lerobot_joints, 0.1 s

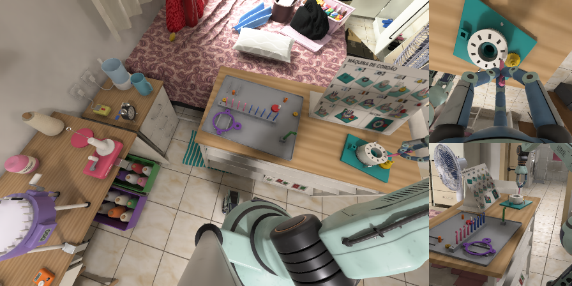R joints 50 50 62 9 64 52, 406 -490 137, 2 2 -100, -28 -96 -3, 3, tips 0 -9 146, 9 5 146, -8 5 146. Torso joints 280. Base. Camera 26 225 704, 35 10 -93, 26 -96 0
{"j1.pos": 50.2, "j2.pos": 49.9, "j3.pos": 62.1, "j4.pos": 8.5, "j5.pos": 63.7, "j6.pos": 52.3, "grip.pos": 2, "thumb_x.pos": 0.0, "thumb_y.pos": -9.0, "thumb_z.pos": 145.8, "index_x.pos": 8.8, "index_y.pos": 5.3, "index_z.pos": 146.0, "middle_x.pos": -8.3, "middle_y.pos": 4.6, "middle_z.pos": 146.3, "t1.pos": 280.0, "forward.pos": 0.0, "left.pos": 0.0, "turn_left.pos": 0.0}

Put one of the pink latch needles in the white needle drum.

{"j1.pos": 50.0, "j2.pos": 50.2, "j3.pos": 62.6, "j4.pos": 8.5, "j5.pos": 62.5, "j6.pos": 52.2, "grip.pos": 0, "thumb_x.pos": 0.0, "thumb_y.pos": -7.0, "thumb_z.pos": 144.8, "index_x.pos": 3.1, "index_y.pos": 3.6, "index_z.pos": 143.2, "middle_x.pos": -3.3, "middle_y.pos": 3.1, "middle_z.pos": 143.3, "t1.pos": 280.0, "forward.pos": 0.0, "left.pos": 0.0, "turn_left.pos": 0.0}
